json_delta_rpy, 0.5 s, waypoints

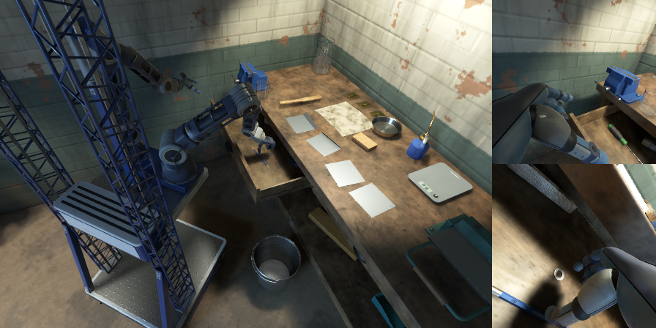R 612 -409 745, 0 0 -100, 66 -75 0, 43, tips 13 0 102, 12 75 100, 5 37 62, -8 33 55. L 620 1 1028, 51 -65 -56, -79 -61 -1, 61, tips 13 11 103, 13 -89 104, 5 -37 63, -8 -33 56. Camera -486 -771 1822, 64 28 -72, 41 -91 1

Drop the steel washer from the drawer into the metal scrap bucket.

{"right": {"position": {"x": 9.0, "y": -8.1, "z": -11.5}, "rotation": {"roll": 0.0, "pitch": 0.1, "yaw": 0.5}, "grip": 0.27, "thumb": {"thumb_x": 0.2, "thumb_y": 16.2, "thumb_z": -11.9}, "index": {"index_x": 0.7, "index_y": -12.2, "index_z": -8.9}, "middle": {"middle_x": 0.2, "middle_y": -0.4, "middle_z": 0.6}, "ring": {"ring_x": 0.0, "ring_y": -0.2, "ring_z": 0.4}}, "left": {"position": {"x": 0.0, "y": -0.1, "z": 0.0}, "rotation": {"roll": 0.0, "pitch": -0.1, "yaw": 0.0}, "grip": 0.75, "thumb": {"thumb_x": -0.1, "thumb_y": -0.3, "thumb_z": 0.1}, "index": {"index_x": -0.1, "index_y": -0.2, "index_z": 0.3}, "middle": {"middle_x": 0.0, "middle_y": 0.0, "middle_z": -0.1}, "ring": {"ring_x": 0.0, "ring_y": 0.0, "ring_z": -0.1}}}
